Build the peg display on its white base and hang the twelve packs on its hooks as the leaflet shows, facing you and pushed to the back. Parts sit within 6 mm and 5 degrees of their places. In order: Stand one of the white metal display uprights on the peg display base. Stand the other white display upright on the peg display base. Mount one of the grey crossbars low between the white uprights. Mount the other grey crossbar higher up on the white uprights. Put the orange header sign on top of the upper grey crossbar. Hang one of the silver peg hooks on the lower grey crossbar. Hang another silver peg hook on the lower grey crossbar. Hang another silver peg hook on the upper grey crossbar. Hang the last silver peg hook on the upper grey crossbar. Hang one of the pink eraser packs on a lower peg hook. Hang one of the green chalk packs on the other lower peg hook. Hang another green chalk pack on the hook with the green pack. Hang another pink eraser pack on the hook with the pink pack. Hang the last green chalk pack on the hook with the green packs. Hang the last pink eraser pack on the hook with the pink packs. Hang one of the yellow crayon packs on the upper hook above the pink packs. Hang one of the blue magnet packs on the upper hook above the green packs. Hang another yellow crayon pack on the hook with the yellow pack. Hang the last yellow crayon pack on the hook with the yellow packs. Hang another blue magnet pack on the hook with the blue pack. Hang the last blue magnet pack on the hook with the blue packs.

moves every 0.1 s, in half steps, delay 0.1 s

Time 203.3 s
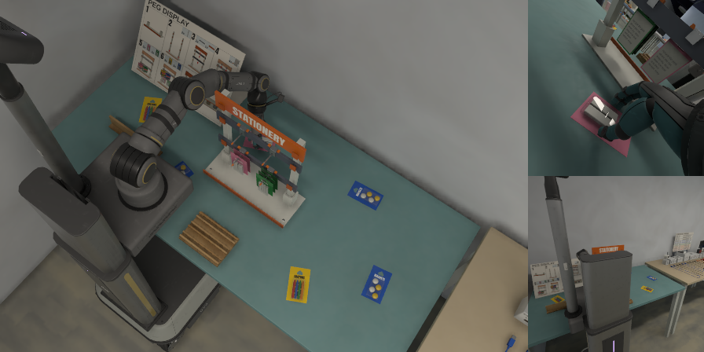C564 R512917487517598496477500403043t513511605i520567605m505567606e456830474

Rt500504500i500495500m500495500
Rt500500499i500499500m500499500
Rt500505499i499498499m500498499
Rt500510498i499497499m500497498
Rt501513498i499495499m500495498
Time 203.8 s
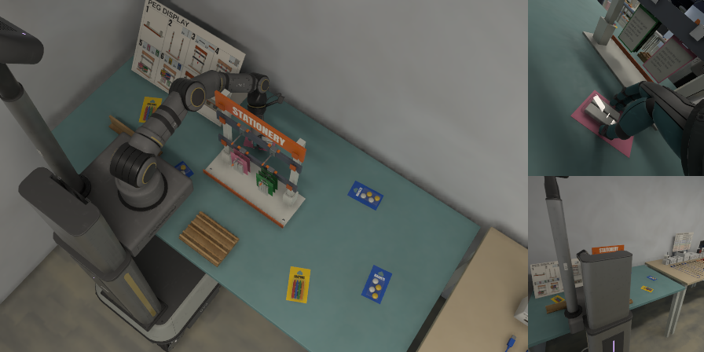C564 R513918487517598496477500403037t513514604i520563605m505563605e456830474

R502492499
R502476499t501512498i500494499m500494499
R505450497501502497500i500493499
R508424495502506492500
R518396491504510488500
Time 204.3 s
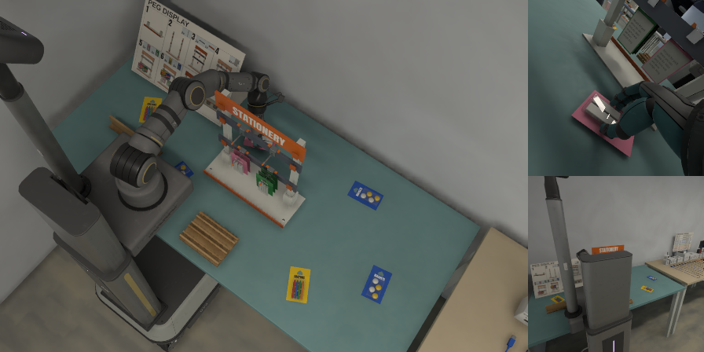C564 R513915487517598496477501403035t513515604i520563605m505563605e456828474

R528372484505512482500
R538352478506514480500
R545342474505516478500
R547338470508518478500
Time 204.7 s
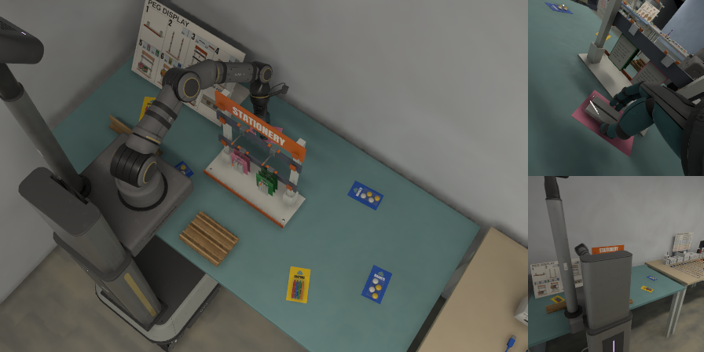C564 R517897485525597498472505404035t513515604i520562605m505563605e453815473

R548338464508518478500
R548340460509518480500
R546340454509518480500
R544342450510520482500
